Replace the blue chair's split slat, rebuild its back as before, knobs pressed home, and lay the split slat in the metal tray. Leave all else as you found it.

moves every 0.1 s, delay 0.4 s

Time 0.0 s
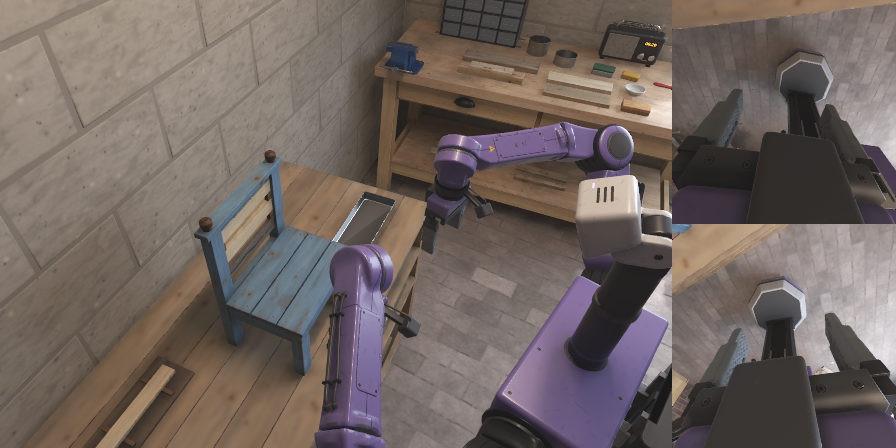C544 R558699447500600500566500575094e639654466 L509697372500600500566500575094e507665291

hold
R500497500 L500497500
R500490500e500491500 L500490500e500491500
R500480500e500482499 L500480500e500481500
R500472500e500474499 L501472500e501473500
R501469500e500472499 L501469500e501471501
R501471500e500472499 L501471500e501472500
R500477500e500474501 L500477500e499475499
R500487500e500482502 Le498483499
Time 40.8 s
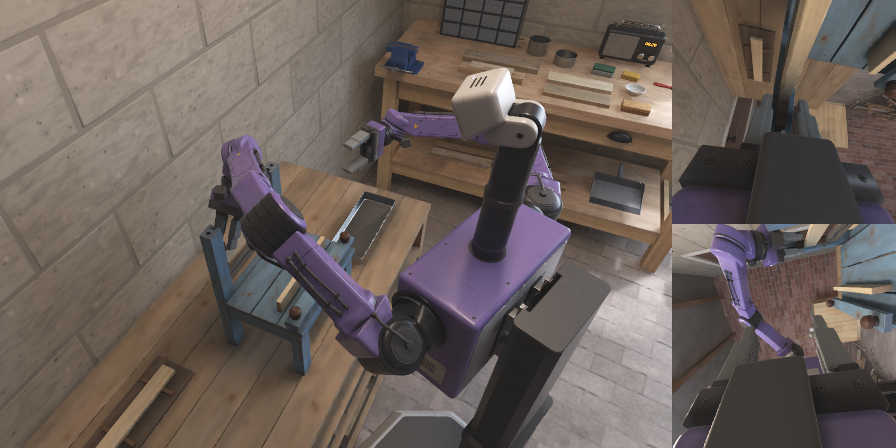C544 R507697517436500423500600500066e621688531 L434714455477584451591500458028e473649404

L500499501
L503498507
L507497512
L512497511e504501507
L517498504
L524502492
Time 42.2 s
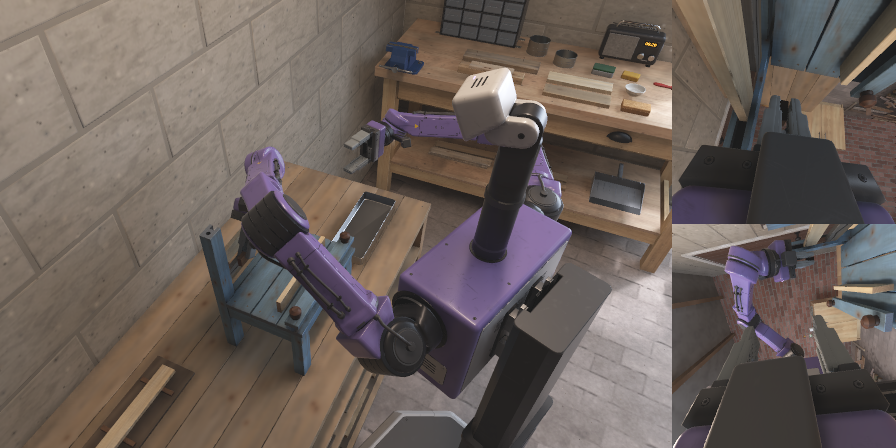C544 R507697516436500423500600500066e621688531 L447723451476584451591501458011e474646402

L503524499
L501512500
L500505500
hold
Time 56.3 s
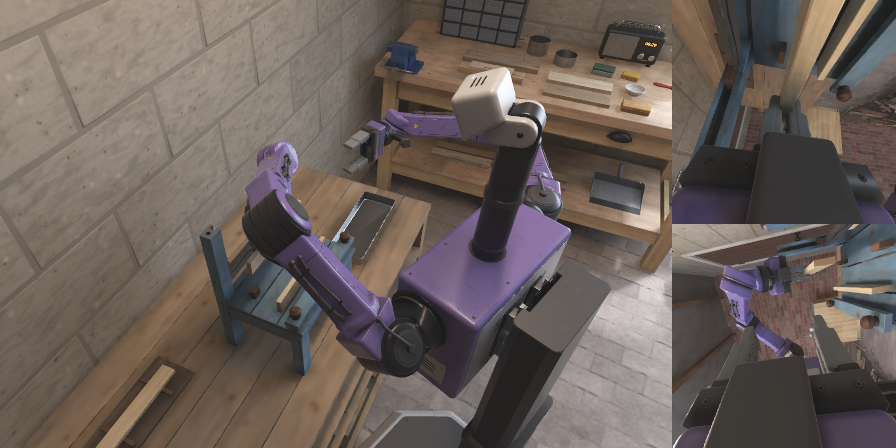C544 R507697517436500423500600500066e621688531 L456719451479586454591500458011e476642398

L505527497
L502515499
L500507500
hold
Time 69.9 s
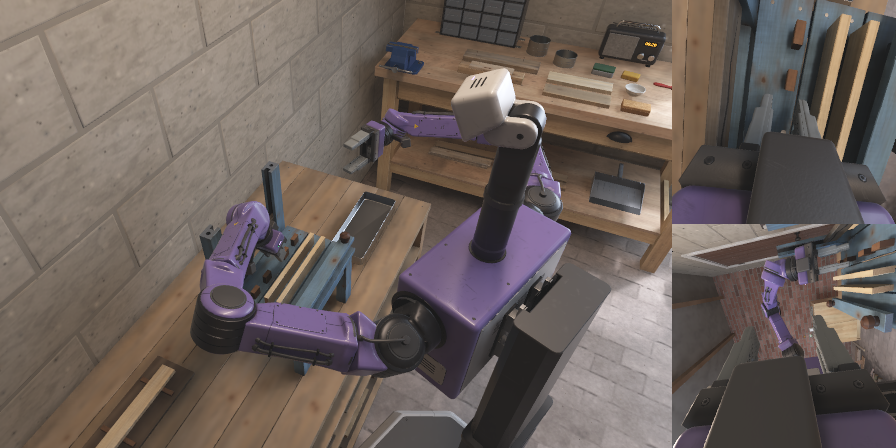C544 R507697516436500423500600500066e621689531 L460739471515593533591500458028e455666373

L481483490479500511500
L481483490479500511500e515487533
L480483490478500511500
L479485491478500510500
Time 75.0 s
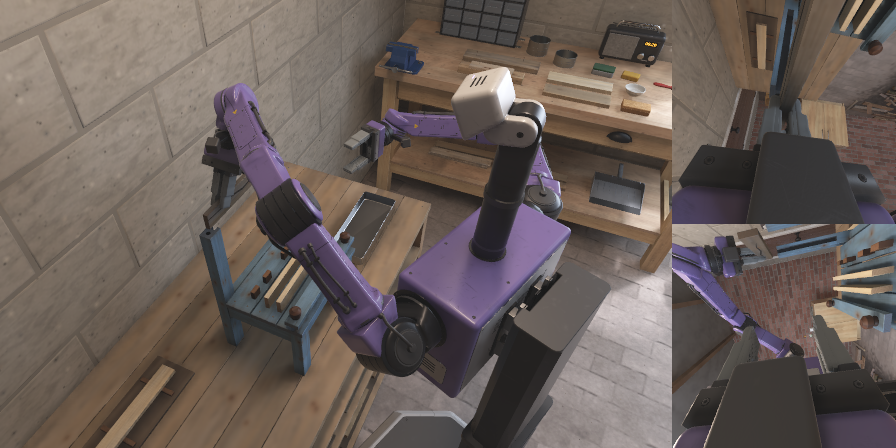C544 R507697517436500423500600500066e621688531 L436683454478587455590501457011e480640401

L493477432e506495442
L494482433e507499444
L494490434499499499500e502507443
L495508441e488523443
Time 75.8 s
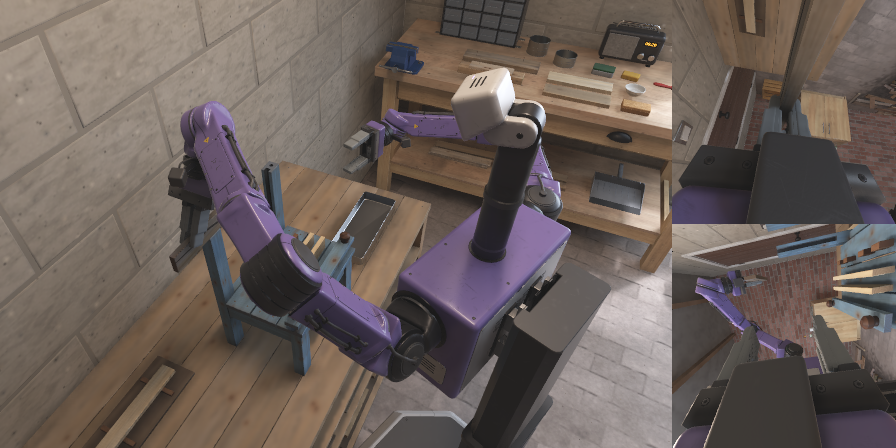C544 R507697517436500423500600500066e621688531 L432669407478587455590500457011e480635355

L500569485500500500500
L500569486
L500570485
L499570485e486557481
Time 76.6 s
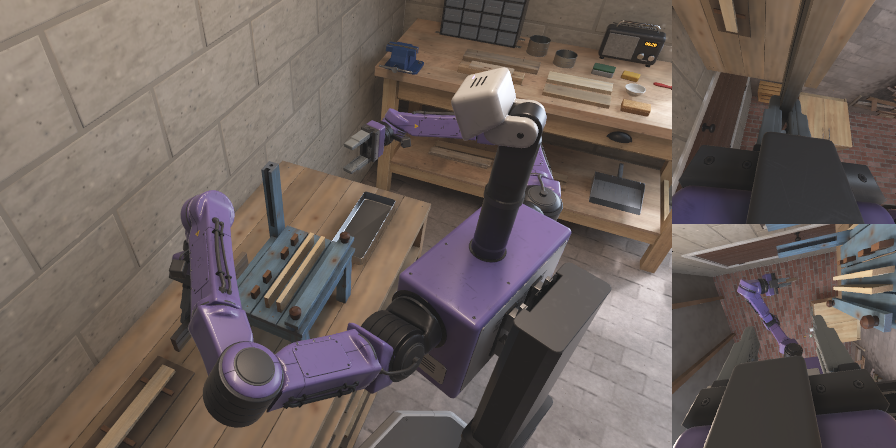C544 R507697517436500423500600500066e621688531 L430705391479586454591500458011e467662336

L500569485
L499569485
L499569485
L499569486
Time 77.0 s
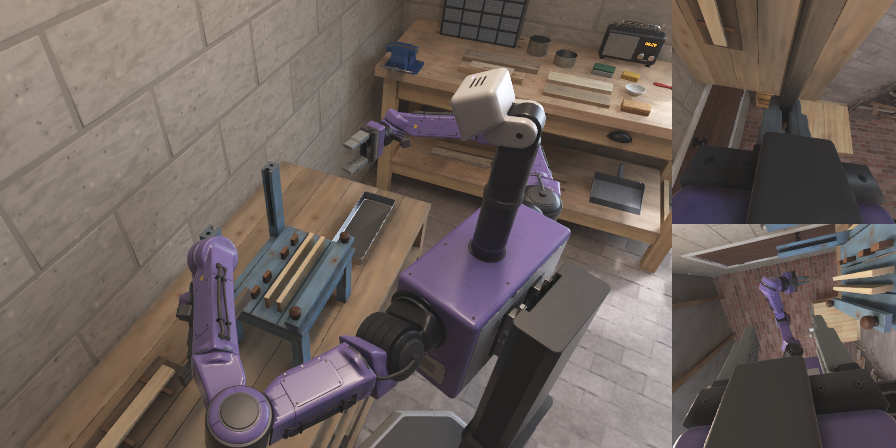C544 R507697517436500423500600500066e621688531 L430731385479586454591499458011e465685329

L499569486
L498569486
L498569485
L498565487
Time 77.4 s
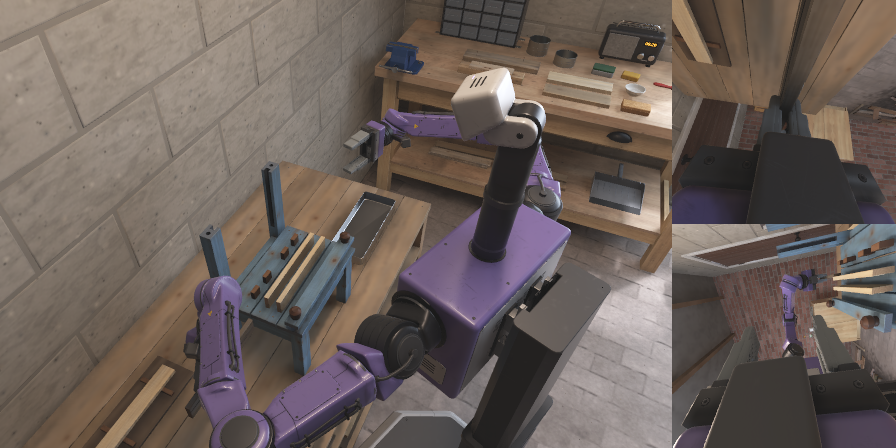C544 R507697517436500423500600500066e621688531 L429751381480586454591499458011e466691327

L499558490
L499545494
L500531498
L500517500
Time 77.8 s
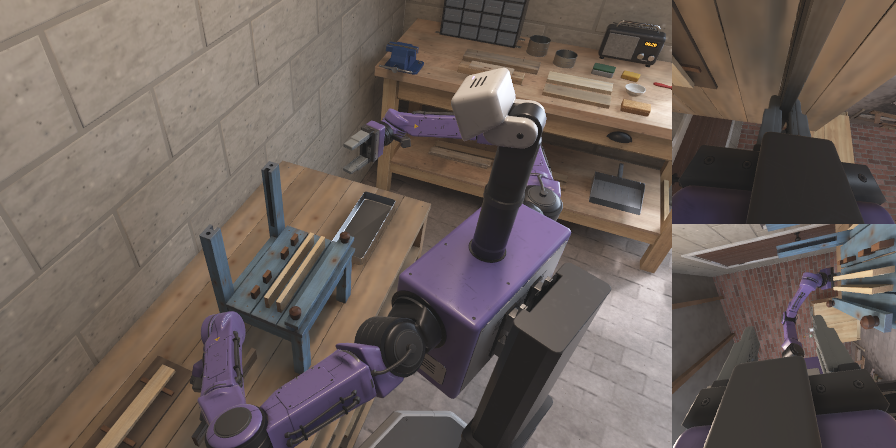C544 R507697516436500423500600500066e621688531 L429775376479586454591499458011e464689330

hold
hold
hold
hold
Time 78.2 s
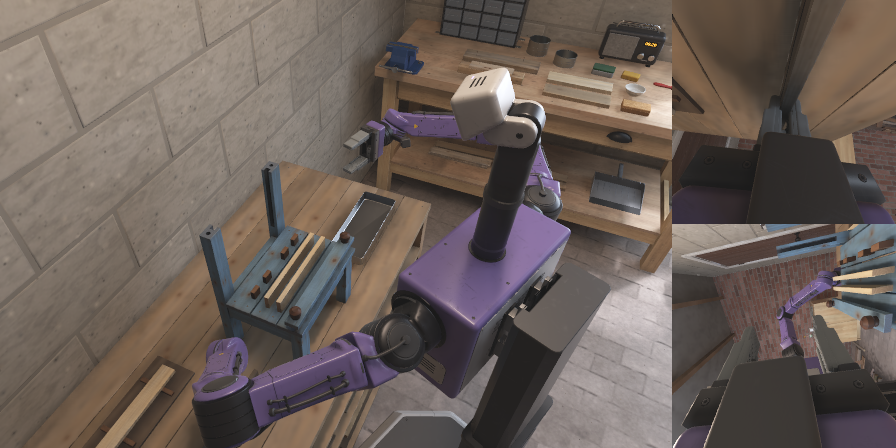C544 R507697517436500423500600500066e621688531 L429792373479586454591499458011e458686341

L500500500
L500500500500500500529
hold
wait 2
L500495500
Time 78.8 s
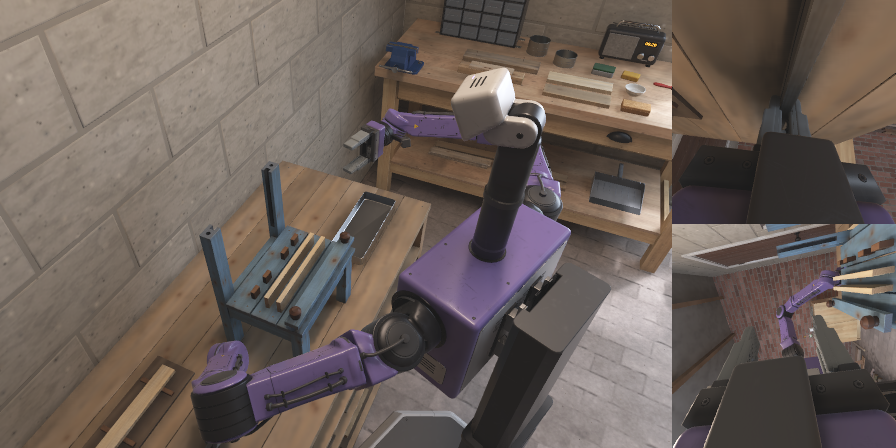C544 R507697517436500423500600500066e621688531 L429793373479587454591500458011e457686342

L500488500
L498478502
L493471505501500500500
L486465511501500499500e507499487
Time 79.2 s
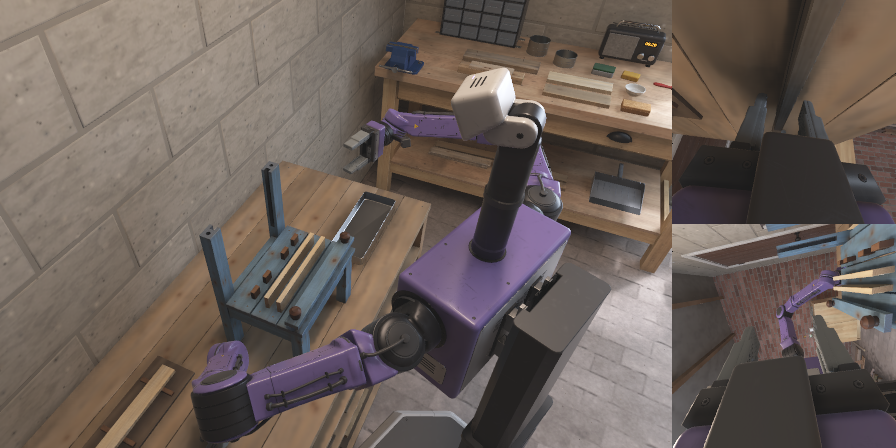C544 R507697517436500423500600500066e621688531 L429793373479587454591500458040e457686342

L477461518502500499500
L468461525503500498500
L460464530503500498500
L455474534504500498500
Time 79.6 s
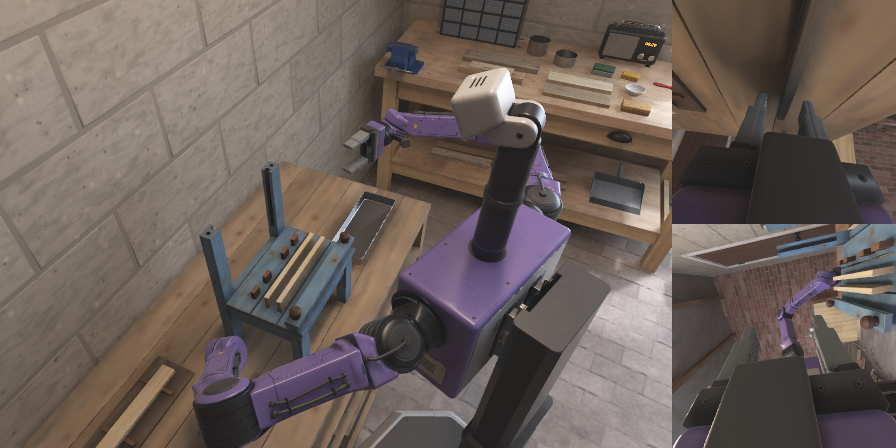C544 R507697517436500423500600500066e621688531 L428788373479587455591500458040e460685338

L451485538504500498500
L450496539504500499500e483494553
L449504540504500499500
L450509540504500499500
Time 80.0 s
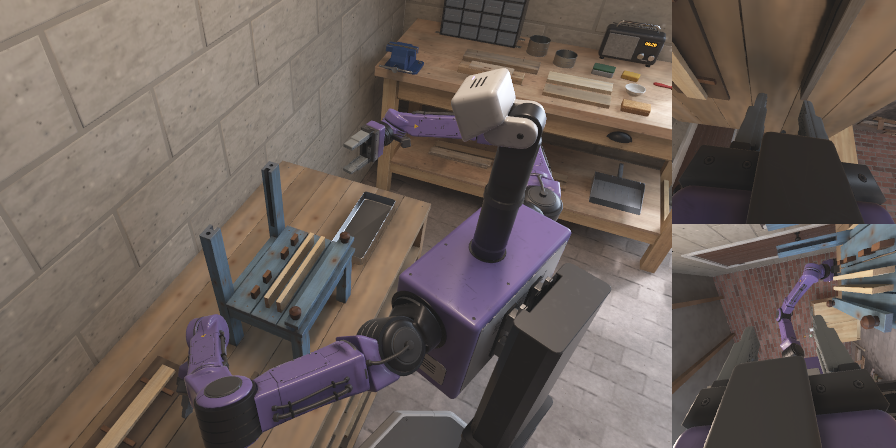C544 R507697516436500423500600500066e621689531 L419775380481588458591499458040e459682339

L452510538504500499500
L458509534504501499500
L467507526
L478506517503501500500
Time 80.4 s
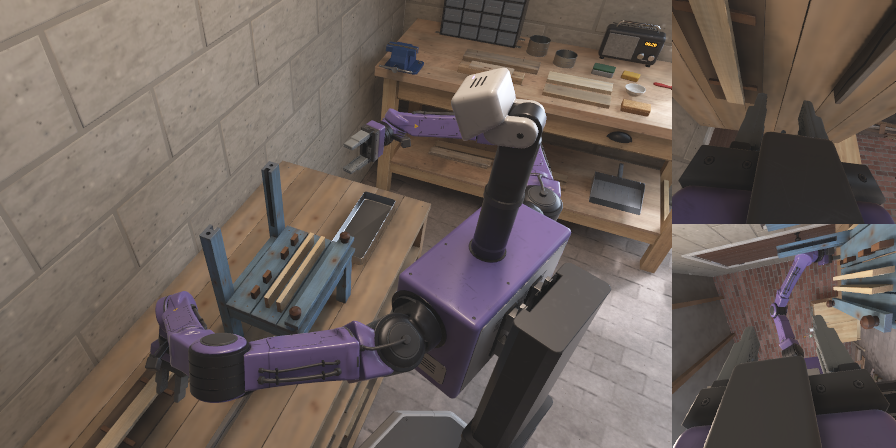C544 R507697517436500423500600500066e621688531 L400772394483591461591499458040e452679361

hold
hold
hold
hold
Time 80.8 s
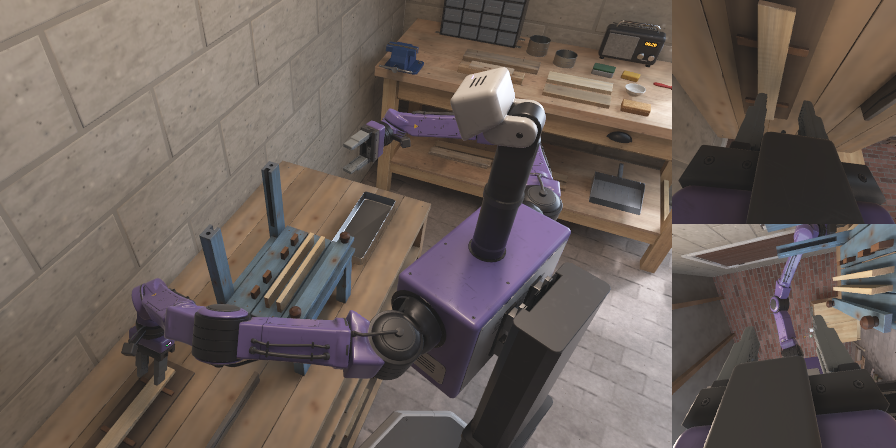C544 R507697517436500423500600500066e621688531 L388775404484592465591499458040e451684374

hold
L497507496500499500524
L494516491
L491526485
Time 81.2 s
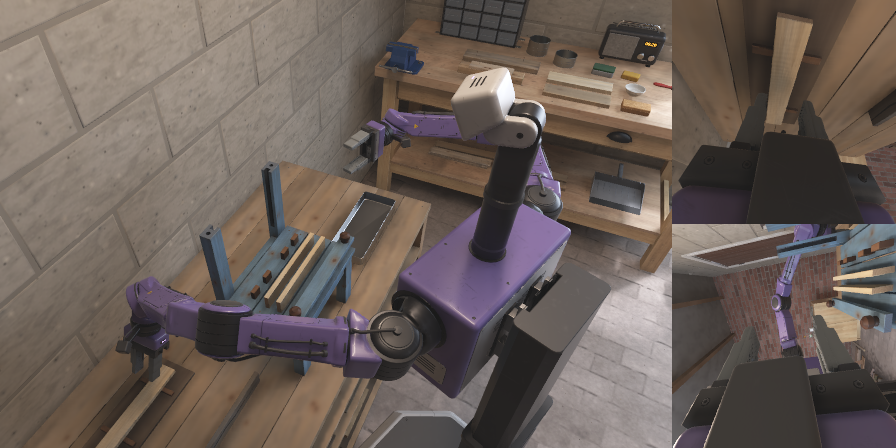C544 R507697517436500423500600500066e621688531 L385776406484593466590500457040e451686377

L490533482
L491535484
L493535488
L496531494
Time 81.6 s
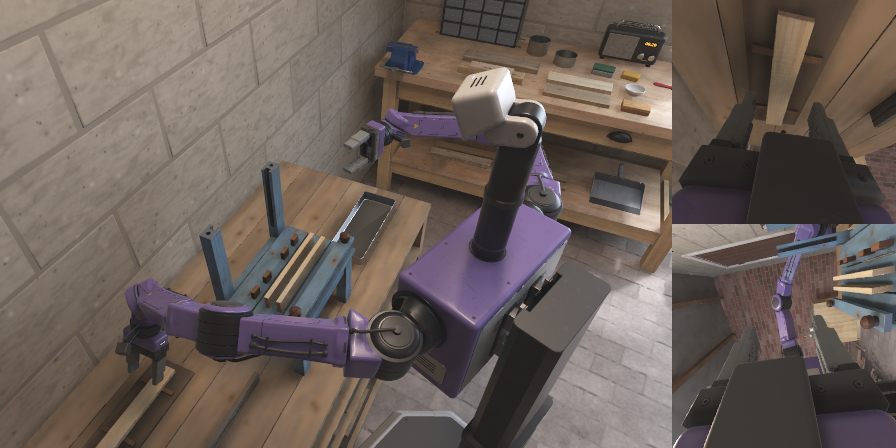C544 R507697517436500423500600500066e621688531 L384778405484593466591500458064e451689378

L498526497
L500517499
hold
hold
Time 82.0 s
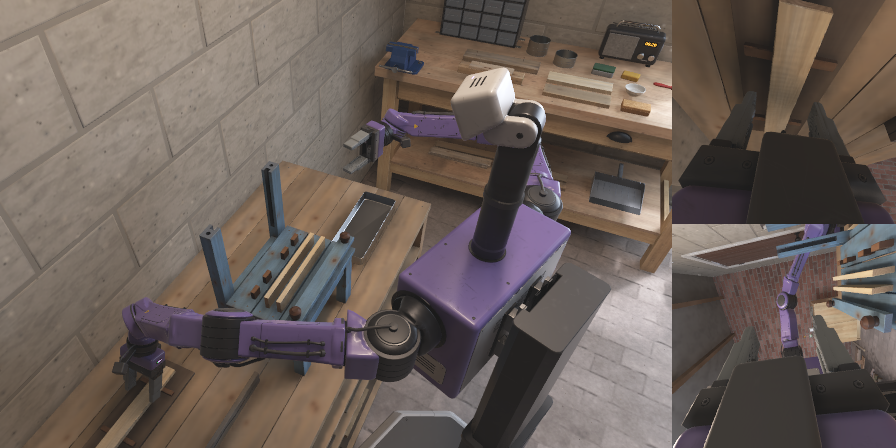C544 R507697516436500423500600500066e621688531 L381790400485593466591500458064e451697381

hold
R500500500500500500490 L500500500500500500460
R500500500 L500500500500500500460
L500500500500500500460
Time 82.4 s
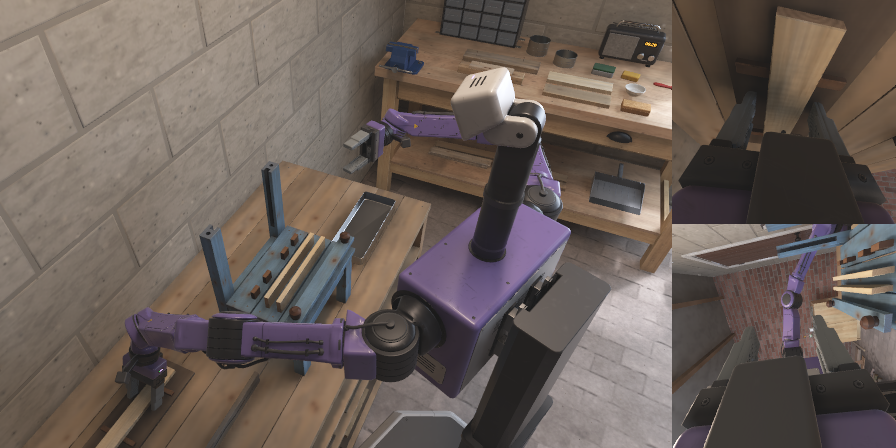C544 R507697517436500423500600500066e621688531 L381796399484593466591500458064e452701383

L500500500500500500490
L500498500500500500490
R499501499499500497500 L500490500500500500490e498495492
R497503497497499494500 L501479500e497483487
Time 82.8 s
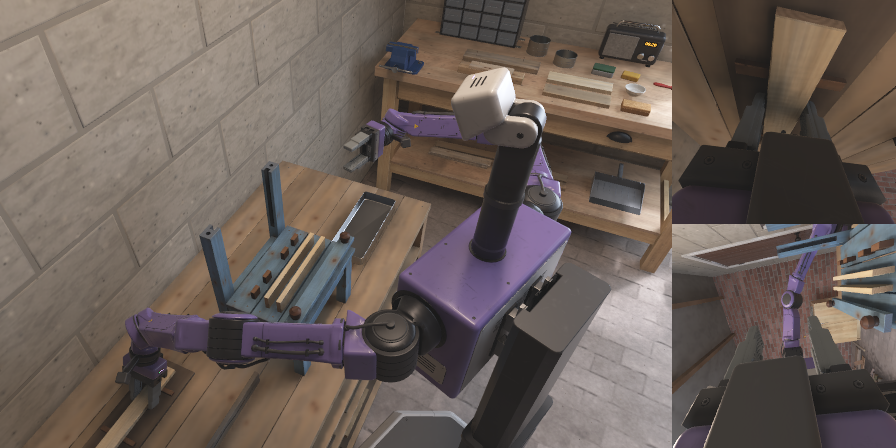C544 R507697517436500423500600500056e621688531 L381796399484593466591500458039e452701383

R494505494493499490500 L509465500e495467477
R492507492491498486500e494498500 L519454499e496456467
R491508491489498483500 L530446499
R490508491488497481500 L538443499
R490508490487497480500 L542442500
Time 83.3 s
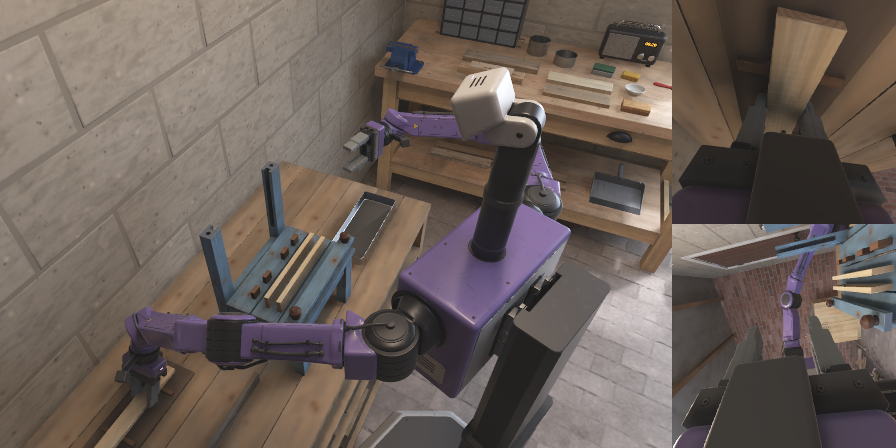C544 R507698516436501423502600499056e620688531 L381793399484593466591500458039e452699381

R489508491487497480500 L544442499500500499500
R490508490487497480500 L543442499e514473456
R490508491488497480500 L543442499e515480458
R490507490488497480500 L543442499500499499500
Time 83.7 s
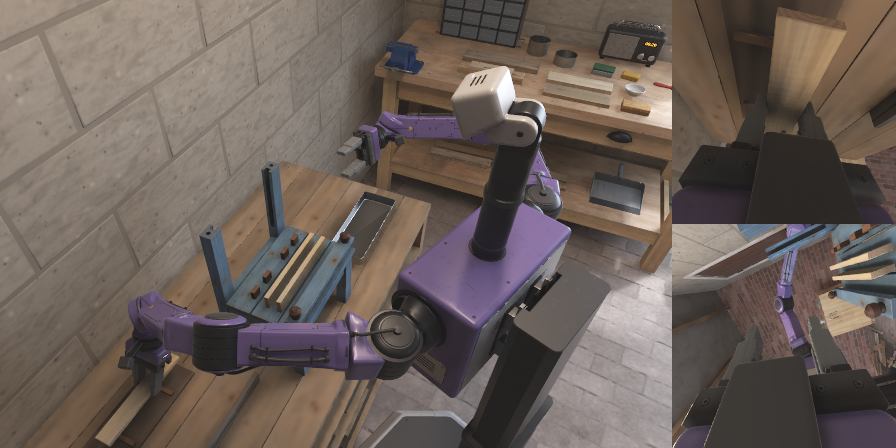C544 R503700513439503421523596486056e615687531 L390775399484593467591501458039e452680365

R490507490488497481500 L543442499
R490507490487497481500 L543442499500499498500
R490507490487497481500 L543442499500500498500
R490507491487497480500 L543442500e515487479
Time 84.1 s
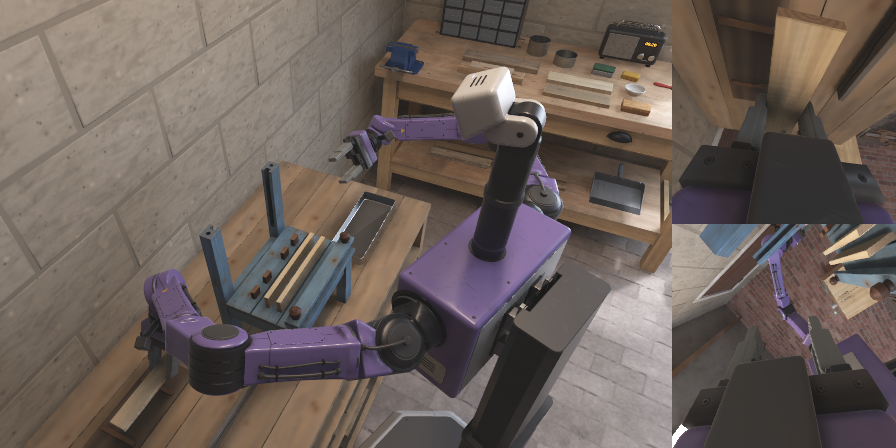C544 R500703511443505418542587475056e611686531 L403758399484593467590501457039e455674353

R490506491488498480500 L544444503500500499500
R490505490488497480500 L545449512
R490505490488497480500 L546456524
R490505491487497480500 L545467538
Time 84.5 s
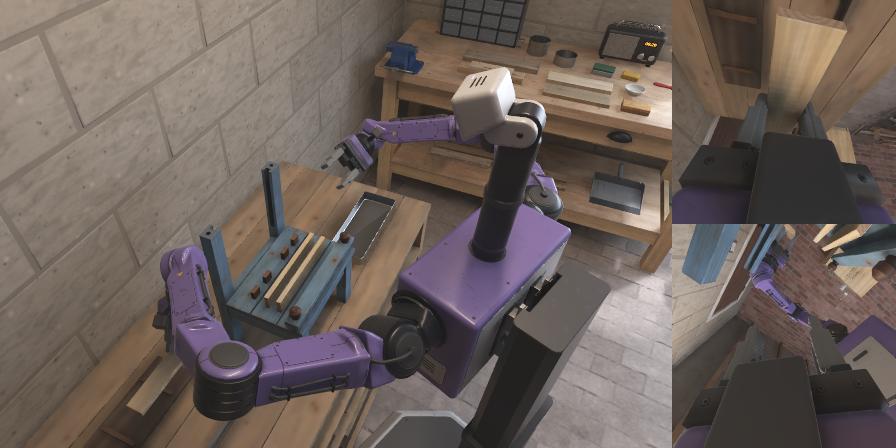C544 R497706507447505415564569465056e604685531 L419736399484594469591501458039e462668341

R490505492487497480500 L543478550e505458545
R490505492487498481500 L540487557499500499500e503463555
R489504492488497481500 L538492561e503469560
R489504491488497481500 L538495562499500500500e506473563
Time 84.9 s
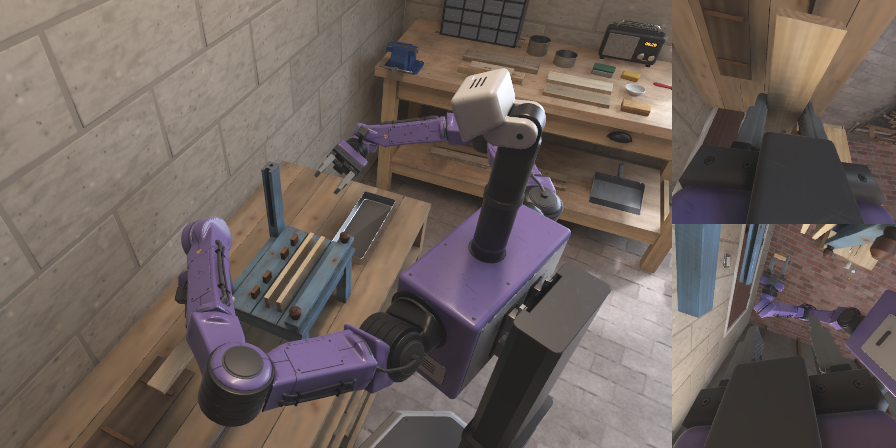C544 R493707503452505413579547459056e598685530 L433720404484594469591501458039e466658343

R490503491489497482500 L538495563e509478564
R492503493490498485500 L538496563
R495502495493499489500 L538495563
L538496563
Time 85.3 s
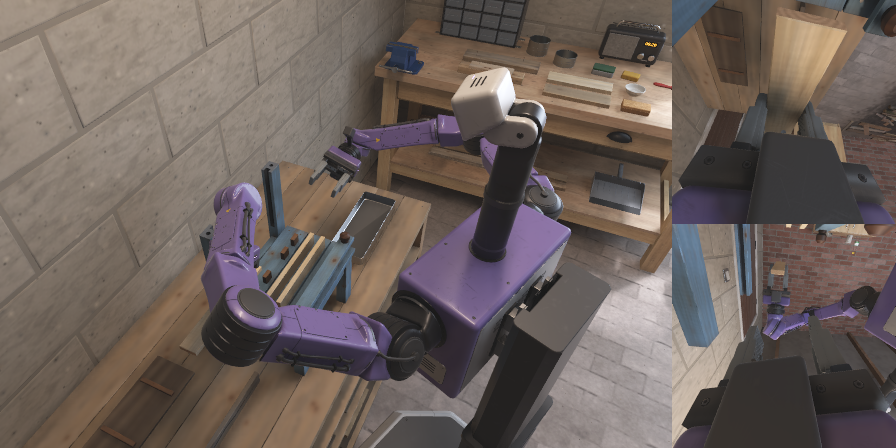C544 R490709501455503411588522457056e592685529 L446715422485593467591500458039e467646361

R499500499498500497500 L538495563500500500500e521496562
L537496562e522501561
L535496558e523505557
L529497549e521506547
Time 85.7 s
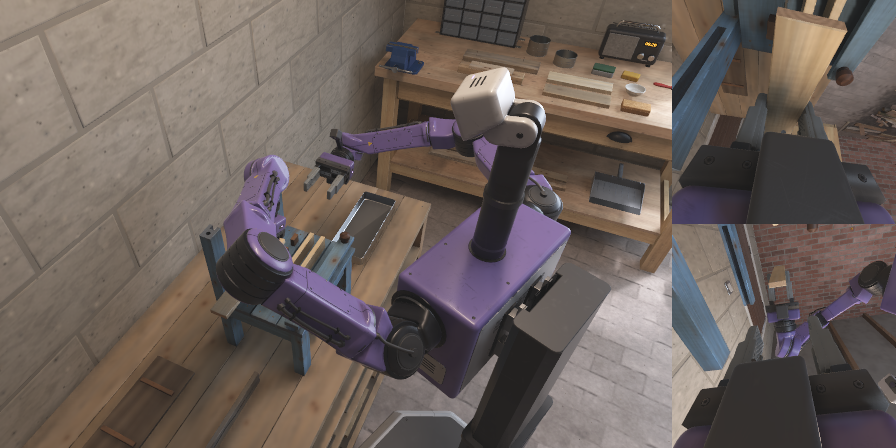C544 R487710498458500409591502458056e588686528 L458714442484593466591500458039e472640382

L523498537
L514499522
hold
hold
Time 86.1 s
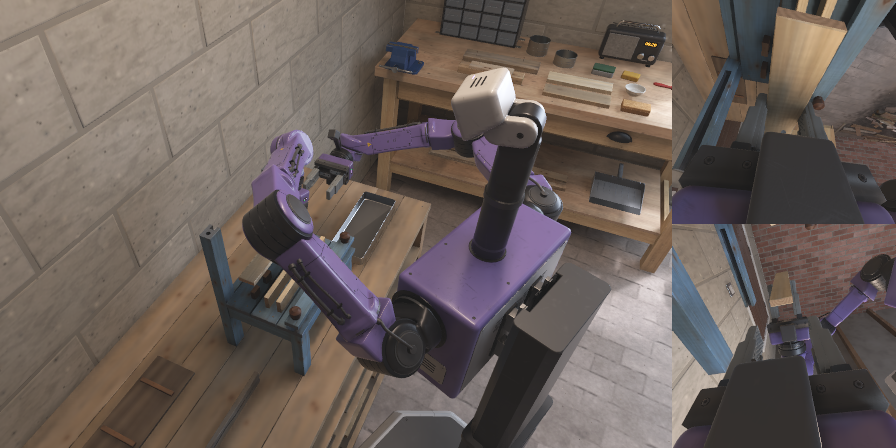C544 R487710498458500409591500458056e588686527 L468712460484593466591500458039e478640397

hold
hold
L500500500499500500500
hold
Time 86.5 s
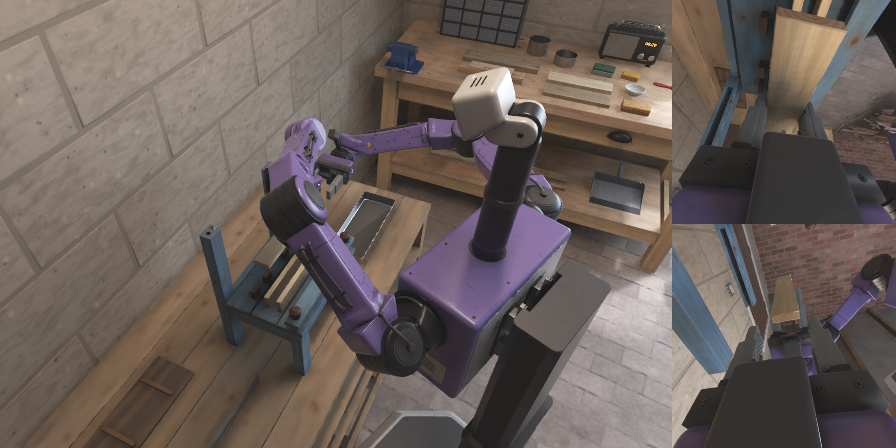C544 R487710499458500409591500458056e588686527 L474712469484593466591500458039e482642406

hold
hold
R497501492500500500508
R494501484 L501499500
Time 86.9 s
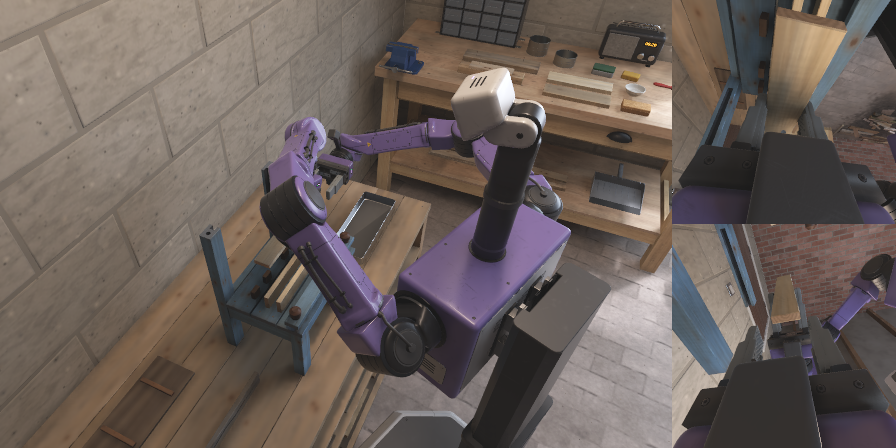C544 R487710498458500409591500458056e588686527 L474712470484593466591500458039e482642406

R490501474
R488501471
R488501471
R490501477
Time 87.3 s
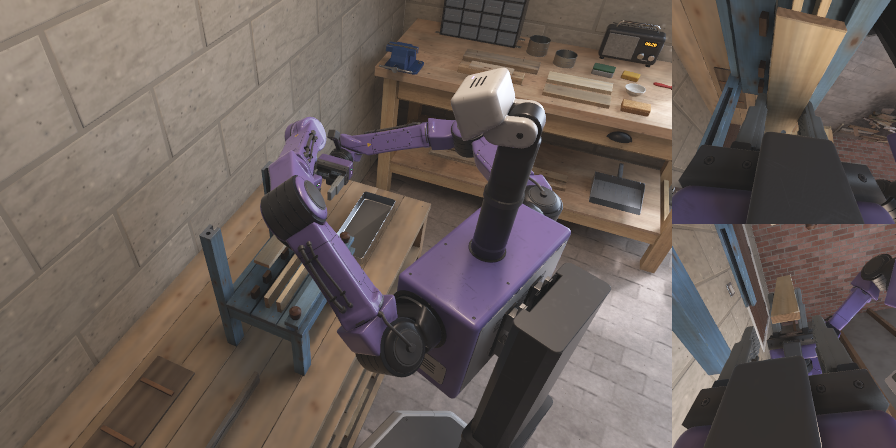C544 R487710497458500409591500458064e588686527 L474712470484593466591500458039e482642407

R494500485
R497500493 L500500500
hold
hold
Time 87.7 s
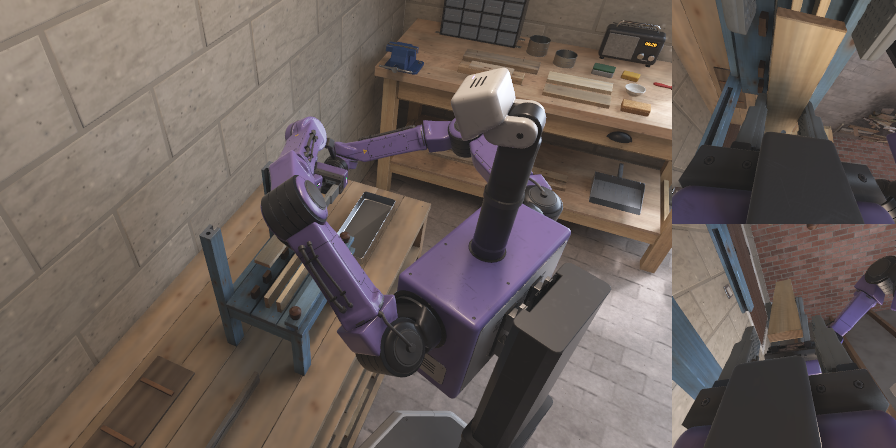C544 R482711487458500409591500458064e585685526 L474712469484593466591500458039e482642407

hold
R500500500500500500460
R500500500500500500460
R500500500500500500460
hold
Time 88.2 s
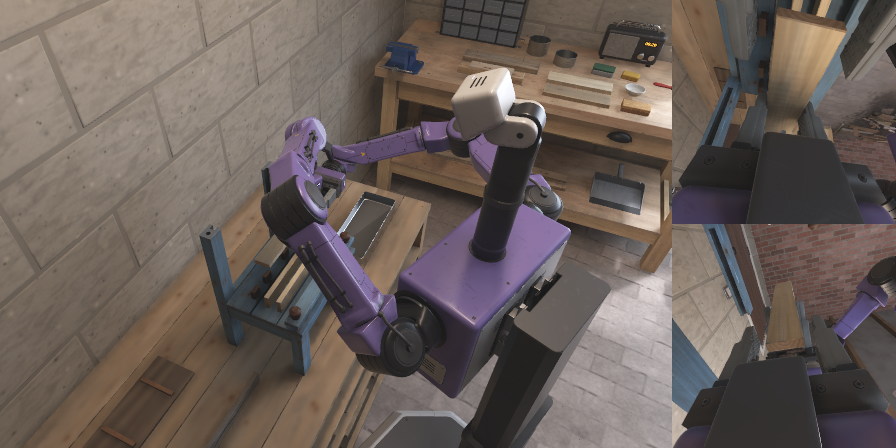C544 R482711486458500409591500458064e584685526 L474712470484593466591500458039e482642407

hold
R500499500500500500460
R500499500500500500490
R500499500500500501490
R500500500500500501490
hold
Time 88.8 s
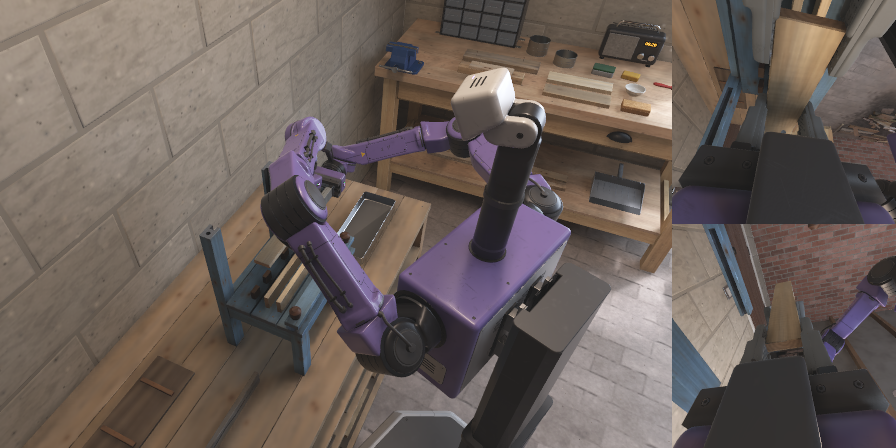C544 R482711486458500409591500458039e584685526 L474712470484593466591500458039e482642407

hold
R500500500500500500500
hold
hold
hold
L500500500500501500527
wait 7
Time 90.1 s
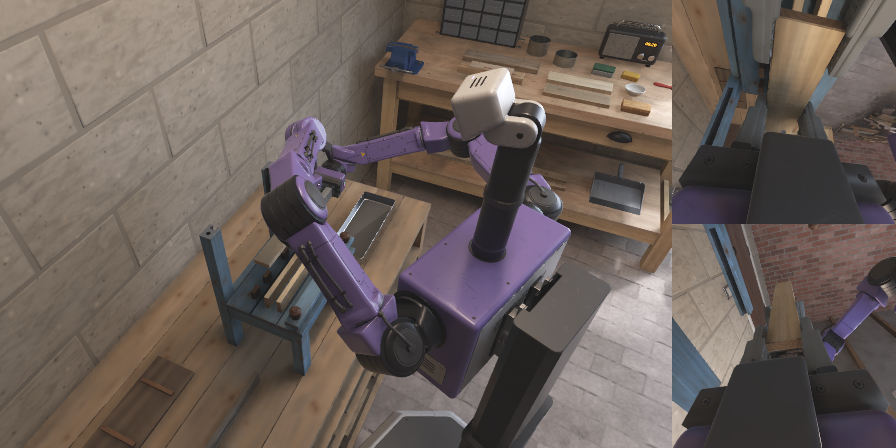C544 R482711486458500409591500458039e584685526 L474712470484593466591500458039e482642407

R500499500502500504500 L500499498
R500499500505500512500 L498497494499500500500
R500499500511500524500 L496495489498499501500
R501500499517500538500 L493494483497499501500
R501500499522500548500 L490493478496499502500
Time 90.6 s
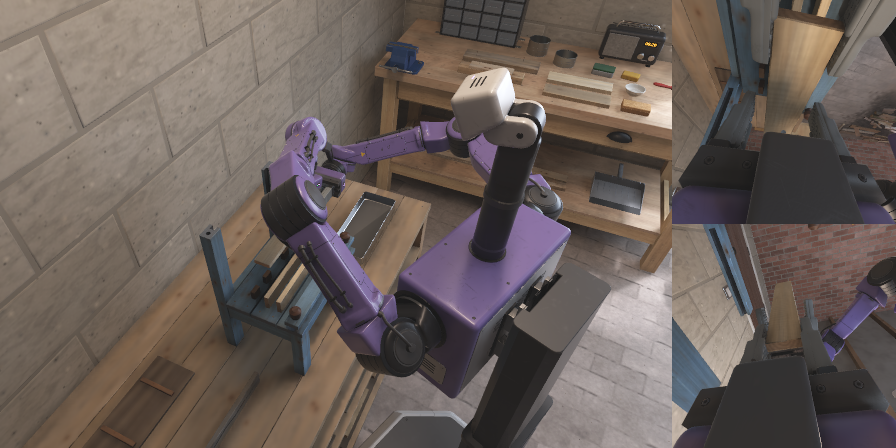C544 R482711486458500409591500458039e584685526 L474712470484593466591500457066e482642407

R501500499525500555500 L488493473496500502500
R500500500527500558500 L487494470495500502500
R500499500528500559500 L487496469495500502500e494494480
R500499500526500556500 L487498471495500502500e493496482
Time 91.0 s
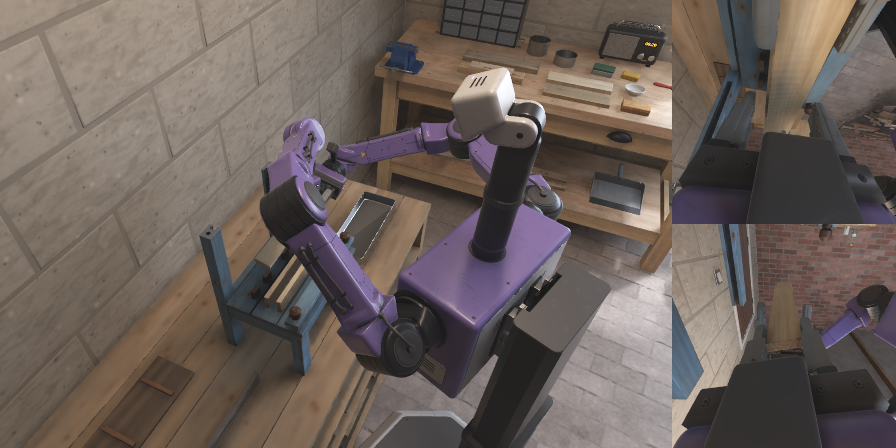C544 R482711486458500409586532460039e585687526 L472710466483592464591500458066e482641405

R500500500523500549500e504516501 L488500473495500502500e494497484
R500500500517500538500 L490501478496500502500e496498487
R500500500512500527500 L492502482496500502500e497498490
R500499500507500516500 L495501488
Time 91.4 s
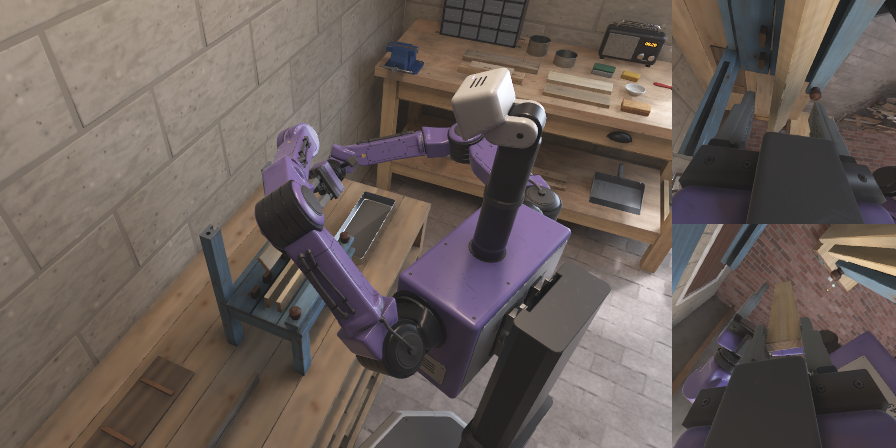C544 R482710486458500409545587479039e586691527 L468709456481589459591500458066e481638399

hold
R500500500501500503500
hold
hold
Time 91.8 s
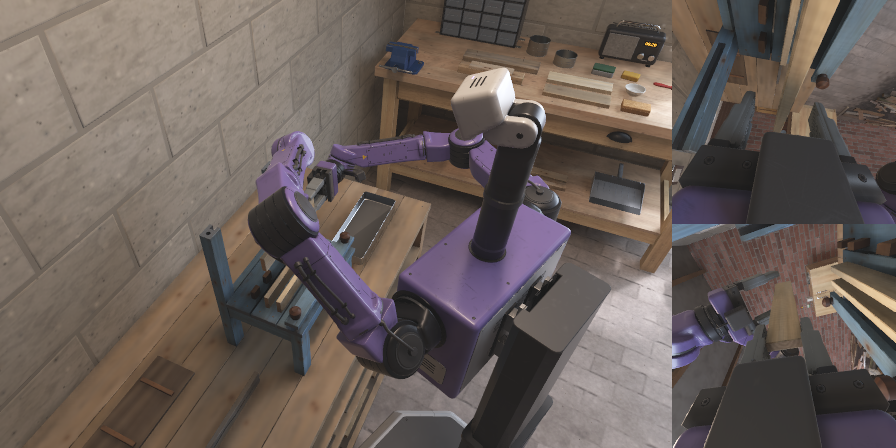C544 R482710486458500409502600499039e587696527 L465709448479587455591500458066e479637393

hold
L500500500500499500460
L501499500500499500460
L501499500500499500460
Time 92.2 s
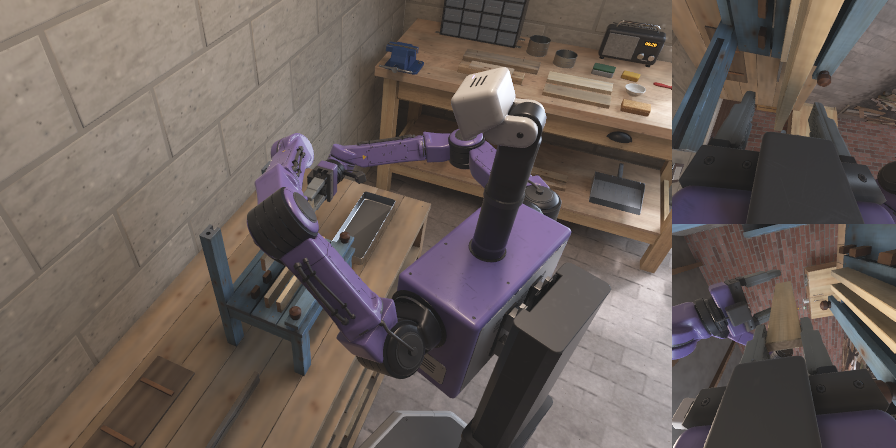C544 R482711486458500409500600500039e587696527 L465709448479586454591500458066e479637393

L501499500500500500469
L500500500
hold
hold
R500499500500500500527
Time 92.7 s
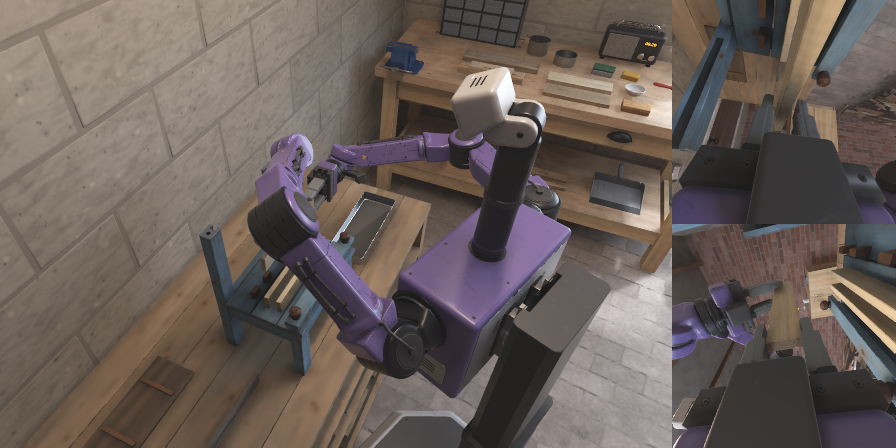C544 R482711486458500409500600500039e587696527 L465709448479586454591500459012e479637393

hold
hold
hold
R503500504
R507500513
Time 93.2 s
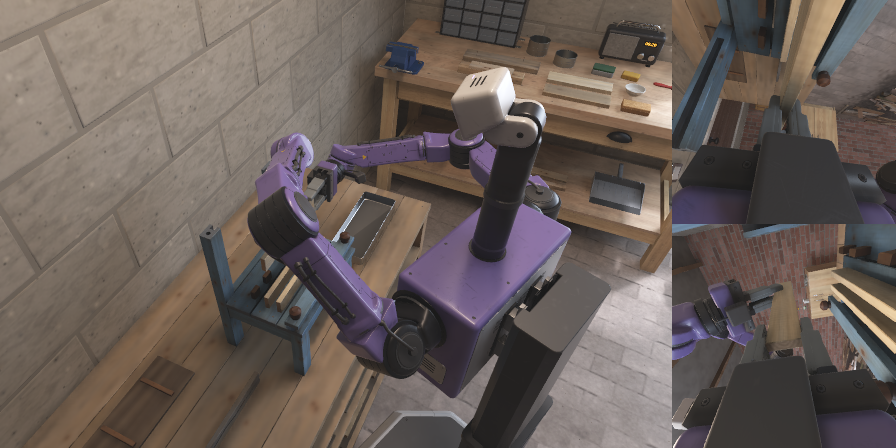C544 R482710486458500409500600500062e587696527 L465709448479586454591500459011e479637393

R514499525500501500500
R521496536500503500500
R529489543500506500500
R538481545500511500500
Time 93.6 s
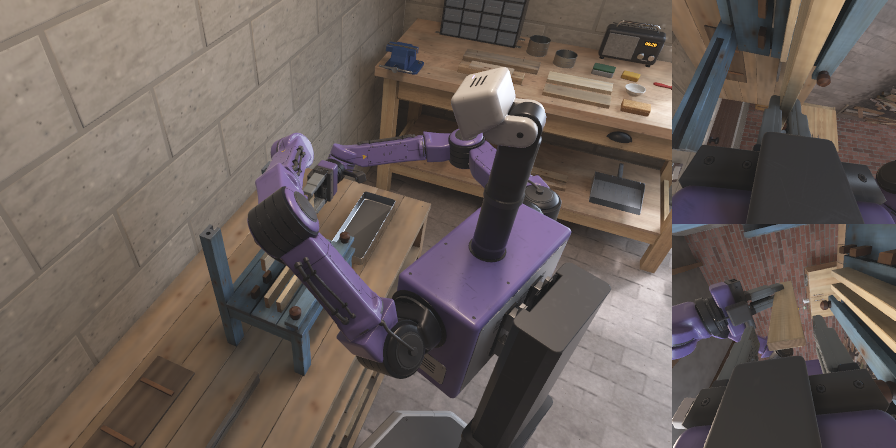C544 R482710486458500409500600500066e587696527 L465709448479586454591500459011e479637393

R543474545500514500500 L498495501
R546472543500516500500 L492487503
R541474539500514500500 L483475508
R533480531500511500500 L472462512500500501500
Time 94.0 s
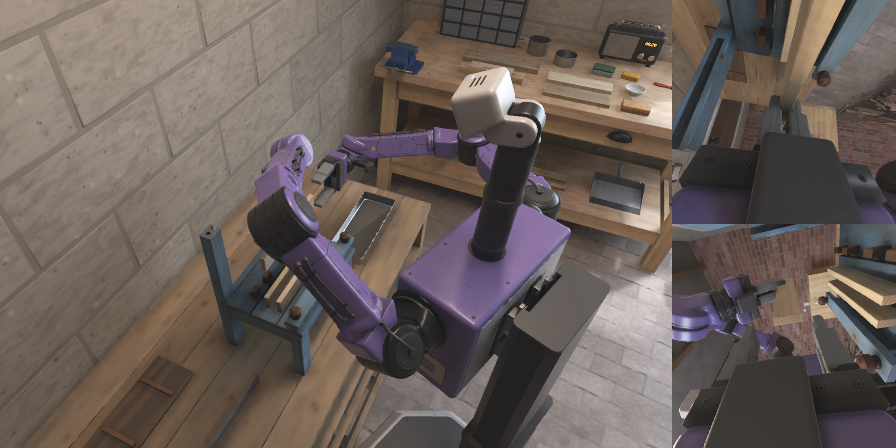C544 R489709498454500411500600500066e593695529 L465709448479586454591500459011e479637393

R521486521500507500500 L464453516499500501500
R510493511500504500500 L457448519e508504521
L454453521
L452464521499501501500
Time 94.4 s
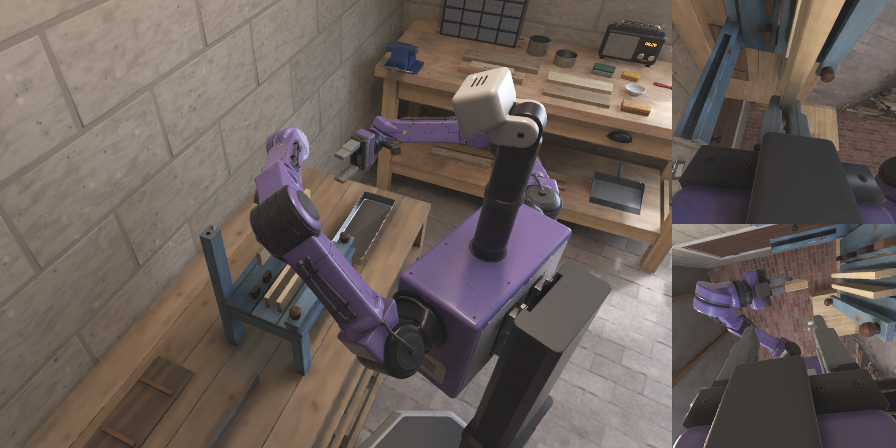C544 R503700512440500420500600500066e614690531 L462704449479586454591500459011e480636393

L457480519
R500500500 L467495514
L479504509
hold
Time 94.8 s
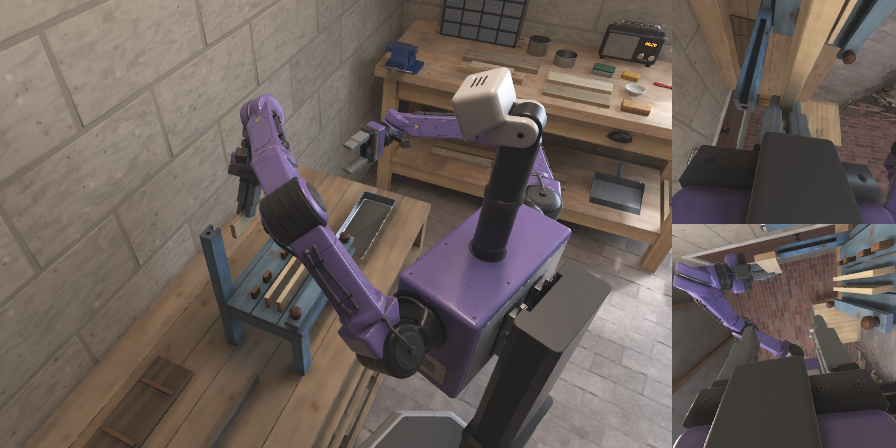C544 R507697516436500423500600500066e621689531 L448688456479586453591500459011e483637400

hold
hold
hold
hold
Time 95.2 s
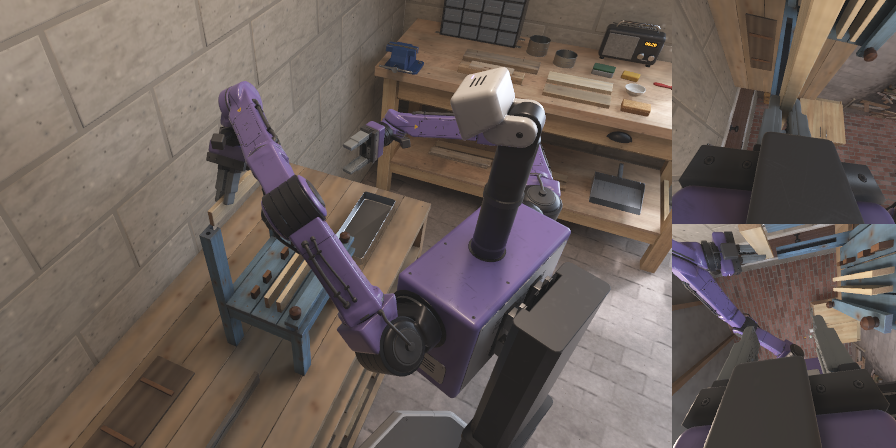C544 R507698516436500423500600500066e621689531 L437685460478585453591500458011e482644409

L500502501
L500505500
L500506500
L500506500
L501505501
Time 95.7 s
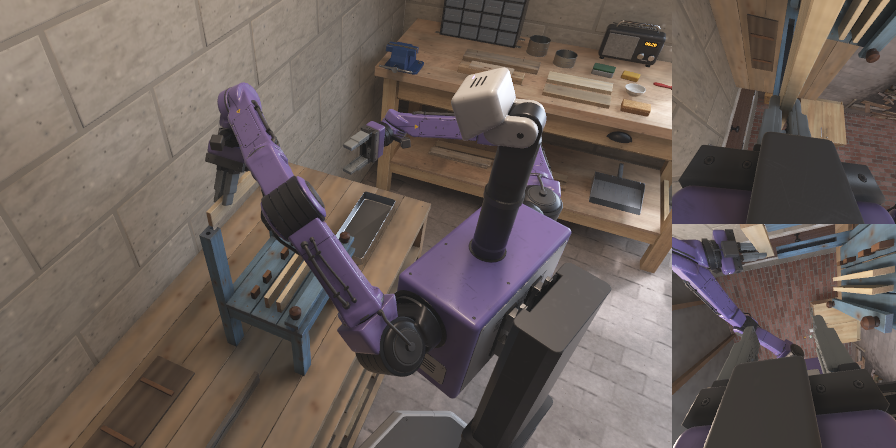C544 R507697516436500423500600500066e621689531 L437686460478585453591500458011e482644409

L501504501
L501504501500500500500
L500505501
L500508500501500499500
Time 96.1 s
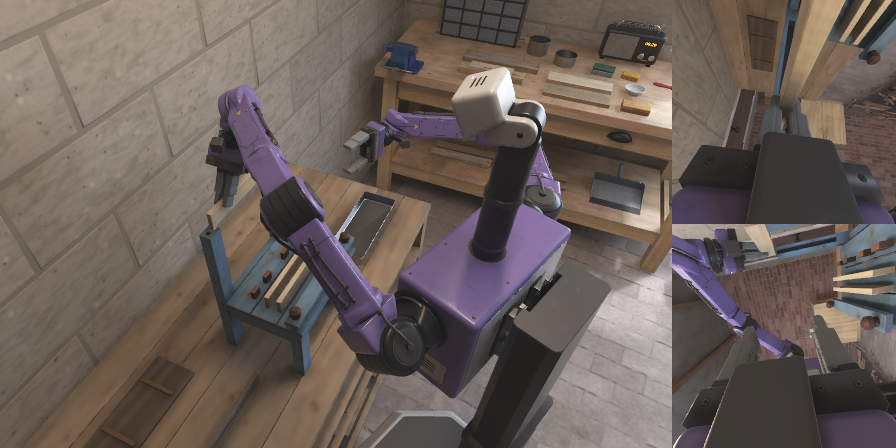C544 R507697516436500423500600500066e621689531 L437688461478586453591500458011e481645409

L500512499502500499500
L500518499e490504493
L500524500
L500533500
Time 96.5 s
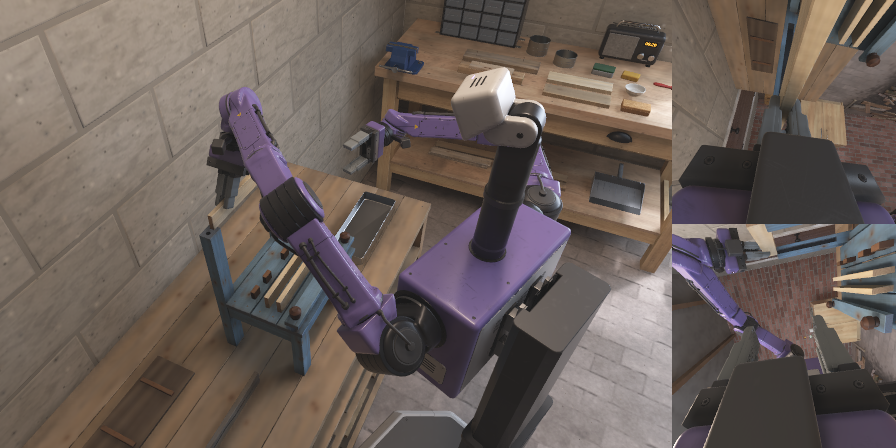C544 R507697516436500423500600500066e621689531 L437689461478586453591500458011e481645409

L500540500
L500546500
L500549499e485516498
L500550500
